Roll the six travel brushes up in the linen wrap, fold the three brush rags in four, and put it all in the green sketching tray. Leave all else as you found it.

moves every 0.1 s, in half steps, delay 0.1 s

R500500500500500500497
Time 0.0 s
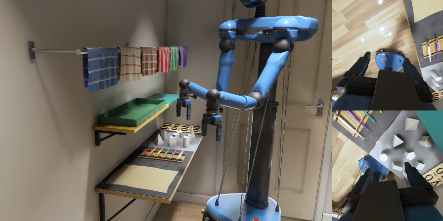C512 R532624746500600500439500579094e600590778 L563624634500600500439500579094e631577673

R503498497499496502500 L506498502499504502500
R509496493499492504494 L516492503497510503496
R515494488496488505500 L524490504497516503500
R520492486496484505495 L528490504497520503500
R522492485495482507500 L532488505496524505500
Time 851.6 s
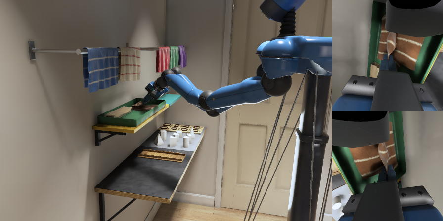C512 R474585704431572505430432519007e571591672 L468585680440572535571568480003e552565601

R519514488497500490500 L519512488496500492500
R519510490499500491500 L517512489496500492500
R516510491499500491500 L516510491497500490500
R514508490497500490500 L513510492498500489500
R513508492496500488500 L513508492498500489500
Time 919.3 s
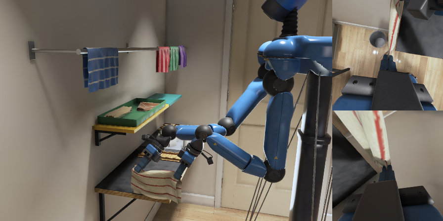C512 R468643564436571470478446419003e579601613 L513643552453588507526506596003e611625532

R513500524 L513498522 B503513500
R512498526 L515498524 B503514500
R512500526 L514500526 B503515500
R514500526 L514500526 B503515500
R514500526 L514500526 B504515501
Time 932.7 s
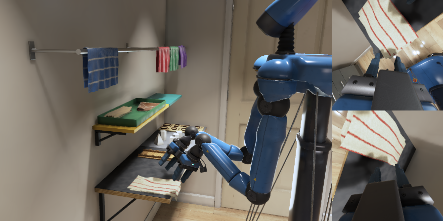C512 R500658611436575484433435465046e612641618 L516659576451586511582542538046e594642517

R536510483494526504503 L495510490490524516503
R535512479492528504500 L495512490490526517500
R535516480492530506503 L494512492489528519500
R535518479492530506500 L496514492488528521500
R535518479492530506503 L496516492488526521505
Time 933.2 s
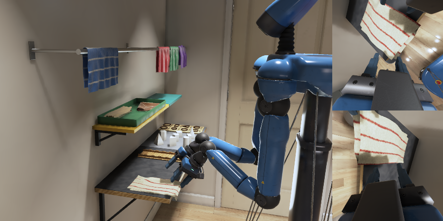C512 R508661606431572496429431486052e624642617 L514662574441579515581557514049e600642511

R535518479492530506500 L496518494489526519500
R533518480492530506500 L496516494490524517503
R528516480494526506500 L496514494490522517500
R525516483494522506505 L498514495490520516503
R522514487494518504500 L499510497493516513500
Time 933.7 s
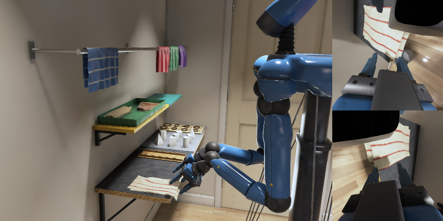C512 R517666601427568510433427510060e634642620 L513667572432570522570571489060e607641503

R519510490497514503500 L499508497495512509500
R511506493497508501500
L500502500499502502500
L500500500
hold
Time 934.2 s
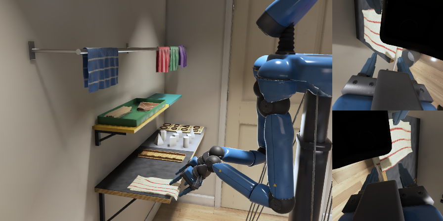C512 R521668599427567515436426518060e636641622 L513668571430567525564574482060e610641501

hold
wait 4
R504506501502500505500 L504506501502500505500
R508512501503500510500 L509514505503500510500
R511516500502500513500 L513518507504502512500
R511520500503498516503 L513520507505502515503
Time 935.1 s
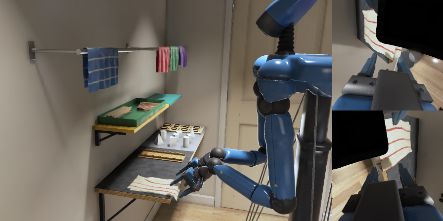C512 R521669599425564516438423517060e637641623 L514670572428564526562577483060e611640499

R506520500505498517500 L509522503505500515500
R504520501505498517504 L505524504505500517504
R498522499504498518500 L499526504506500519500
R493524502504500518500 L492528504506500519500
R488518504505500517500 L487524502505500517500
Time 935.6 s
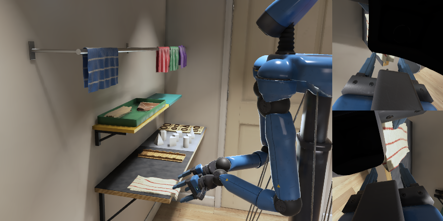C512 R523675599415550517451414513064e643640627 L515676573419550529549586487064e613639494

R483514505505500515500 L483516505505500515500
R479506505502500511500 L481508506504500512500
R478500507502500507500 L478500507502500507500
R481496506501500504500 L479496505501500504500
R484494503501500503497 L484494503501500503497
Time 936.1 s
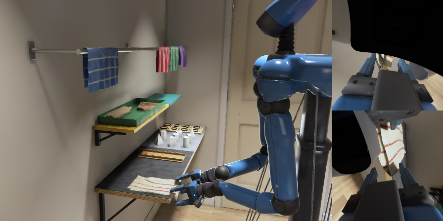C512 R518678600410539518462408510064e641640625 L510680575413539531537592490064e611640496

R490492503 L493492502
R499492502500500500494 L499492502500500500494
R502490501 L502490501
R503490499500500500494 L503490499500500500488
R505492498 L505490498
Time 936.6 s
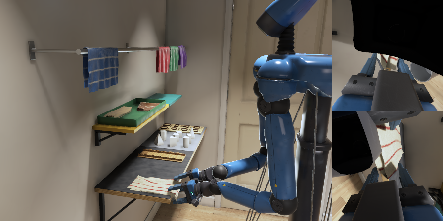C512 R516676601409538518463407510058e640641624 L509678575413537532536593491058e611640498

R509496499500500500494 L507492498500500500494
R510496497 L510492497
R510496497499500502494 L510492497500500500494
R510496497500500500500 L509492499
R507498498501500498494 L507492498498500499494
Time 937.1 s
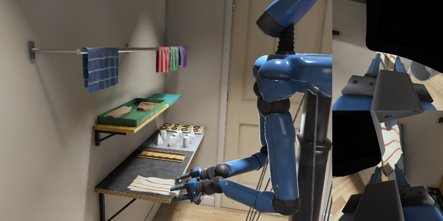C512 R518675600409537518464407510040e641640626 L511676575413537531536593490040e612640496

R504498499499500497500 L505492498499500497500
R503498499499500497496 L503494499499500497496
R498500499499500496500 L497498501499500496500
R496500501498500495496 L495500502500500494496
R493500502498500493500 L493500502498500493500
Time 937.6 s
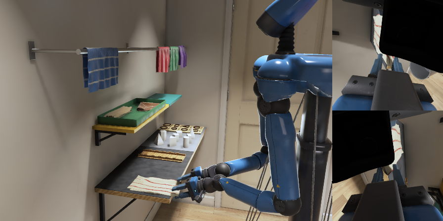C512 R519674600410540518461408510030e642640626 L512674574414540531539592489030e612639495

R493502502498500493500 L493500502498500495500
hold
R497498501
L500500500
R500500500
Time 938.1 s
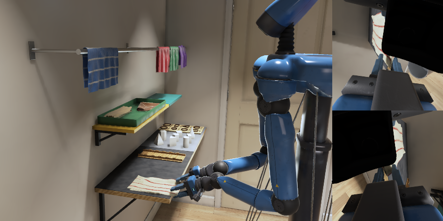C512 R517675600412544517458410512026e641641625 L510674575415543531542590489026e612640496

hold
hold
L500500500
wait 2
R497498501 L498498499
R497496501500500500490 L496496501500500500474
R497496501500500500490
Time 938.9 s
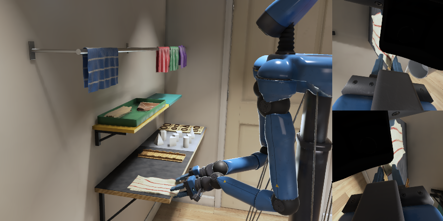C512 R517674600412544517458410512026e641641625 L510674575415543531542590489026e612640497

R500498500500500500490
R500498500
hold
R500500500500500500492
R500500500500500500492
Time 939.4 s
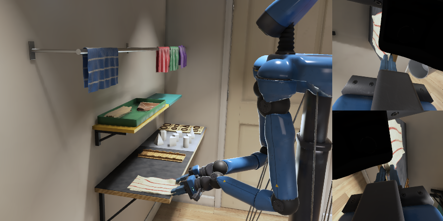C512 R517674601412544517458410512009e640641625 L510674575415543531542590489003e611640497

R500500500500500500495
hold
hold
hold
hold
hold
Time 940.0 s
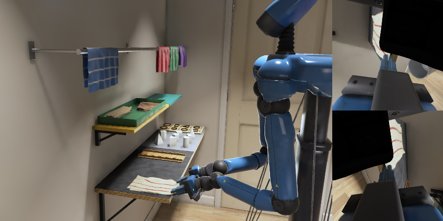C512 R517674601412544517458410512003e640641625 L510674575415543531542590489003e611640497

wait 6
R500496500 L500496500
R500484500e500486500 L500486500e500486500
R500470500e500470500 L500470500e500468500
R500456500e500460500 L500456500e500460500
R500448500e500460500 L500448500e500460500
R500450500e500460500 L501450498e501460498
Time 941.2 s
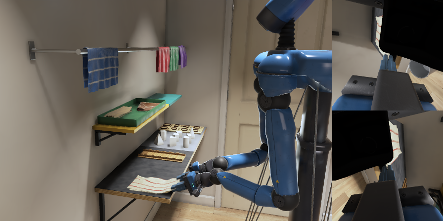C512 R517668601412544517458410512003e641635625 L510668575415543531542590489003e612634497

R500462500e500460500 L501460498e500460500
R500462500e500460500 L500462500e500460500
R500460500e500460500 L500460500e500460500
R500462500e500460500 L500462500e500460500
R500472500e498460499 L500472500e499460502
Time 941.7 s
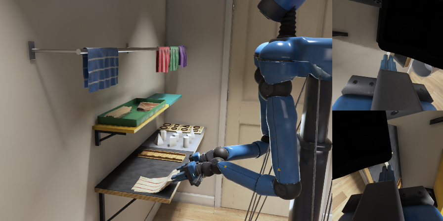C512 R517655601412544517458410512003e641624625 L510655575415543531542590489003e612623497

R500486500e498474499 L500486500e499474502
L500496500
hold
hold
hold
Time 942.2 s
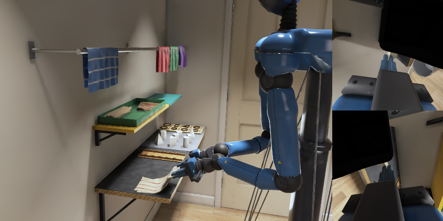C512 R517652601412544517458410512003e640618624 L510652575415543531542590489003e612618497

hold
R497486501501500498500 L497488503499500497500
R494474504499500496500 L494476506498500493500
R492468506498500493500 L491466507496500492500
R489464507498500493500 L490464509496502492500
R488458510498500495500 L490462511498500493500
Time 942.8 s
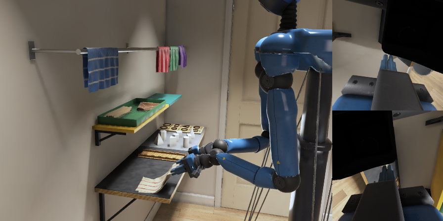C512 R516647601413547517455412512003e640618624 L508647576417547530545588487003e610618499

R488456510 L488458510499500496500
R488456510501500498500 L487456512
R489456513 L489454513
R488454515 L488452515
R488452517 L487452519
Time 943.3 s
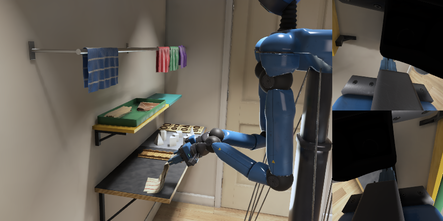C512 R512636604415550517452413513003e637619621 L505636579419550530549586486003e606619504

R489450519 L488452521
R490450522 L490450522
R490452522 L491450520
R490452522 L491450520
R492452523 L490452522
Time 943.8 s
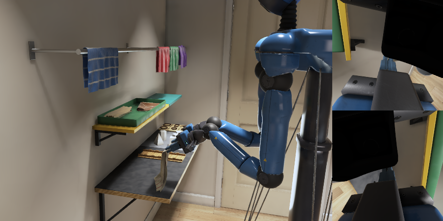C512 R509622610415550516452413513003e632620619 L502622585419550530548586486003e599620511

R492452523 L491454524
R492454523 L493454525
R493452525499502502500 L494452523501500503500
R495452526 L493452525
R495452526501500503500 L495452526
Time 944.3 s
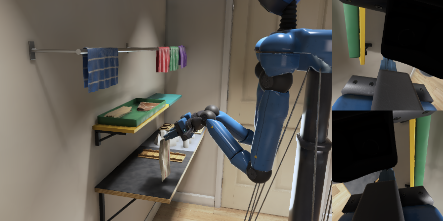C512 R507609616415549517453413513003e626620617 L500609591419550530548587487003e592619520

R495454526501500503500 L494454528501500503500
R494454528501500503500 L494454528501500504500
R496456530501500503500 L496456528
R496456528501500504500 L496456528501500503500
R494458528 L494458530501500503500
